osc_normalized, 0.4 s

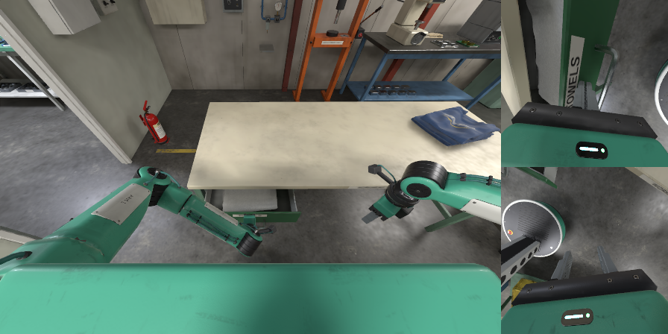R 348 -407 964, 0 0 -100, 57 -82 0, 50. L 418 3 728, 65 0 -76, -76 0 -65, 2. Base. Head 0 52. Camera 128 -2 1500, 62 0 -78, 0 -100 0

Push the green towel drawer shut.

[0.000, 0.000, 0.000, 0.000, 0.000, 0.000, 0.08, 0.181, 0.001, -0.004, -0.012, -0.055, -0.004, 0.88, 0.000, 0.000, 0.000, 0.000, 0.000]
